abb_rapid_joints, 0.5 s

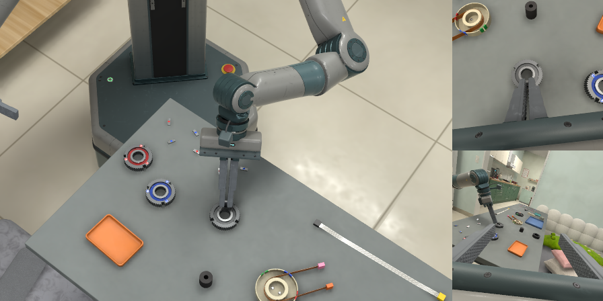R joints 18 39 26 96 109 -82 118, 602 -416 215, 55 83 -7, 83 -53 19, 128. L joints 58 20 -59 101 -142 93 50, 710 54 31, 49 -10 -87, -20 -98 0, 6. Torso joints 619. Camera 1479 -125 1483, -52 11 -84, 14 99 5
T_ROB_R: MoveAbsJ [17.6,38.7,25.8,96.5,109.2,-81.8,117.8], vmax, fine, tool0;
T_ROB_R: g_MoveTo 128.0;
T_ROB_L: MoveAbsJ [58.1,20.5,-59.5,100.7,-142.2,92.5,50.1], vmax, fine, tool0;
T_ROB_L: g_MoveTo 5.8;
Set_torso [619.0];

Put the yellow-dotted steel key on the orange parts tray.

T_ROB_L: MoveAbsJ [58.8,20.5,-59.1,101.3,-141.5,93.5,50.2], vmax, fine, tool0;
T_ROB_L: g_MoveTo 0.4;
